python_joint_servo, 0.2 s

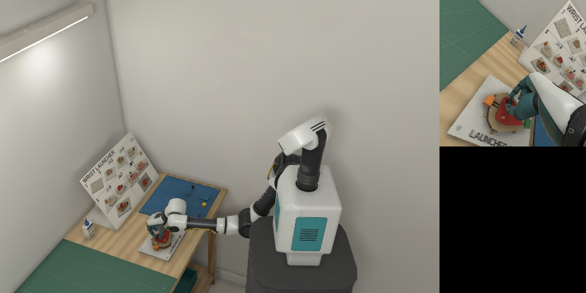R joints 17 3 78 -12 -60 23, 543 -288 47, 0 0 -100, 93 -36 0, 8, tips 15 30 124, 15 63 125, 7 44 74, -10 40 66, -21 39 60. Torso joints 453. Base. Camera 251 935 1450, 1 -80 -59, -100 -2 1
arm.servo_j([0.300, 0.048, 1.356, -0.201, -1.050, 0.408])
arm.gripper.move(0.008)
arm.move_thumb(0.015, 0.030, 0.124)
arm.move_index(0.015, 0.063, 0.125)
arm.move_middle(0.007, 0.044, 0.074)
arm.move_ring(-0.010, 0.040, 0.066)
arm.move_little(-0.021, 0.039, 0.060)
torso.move(0.453)
base.move(0.000, 0.000, 0.000)

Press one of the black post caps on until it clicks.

arm.servo_j([0.298, 0.047, 1.355, -0.202, -1.048, 0.409])
arm.gripper.move(0.003)
arm.move_thumb(0.015, 0.033, 0.124)
arm.move_index(0.016, 0.058, 0.125)
arm.move_ring(-0.010, 0.041, 0.065)
arm.move_little(-0.021, 0.040, 0.060)
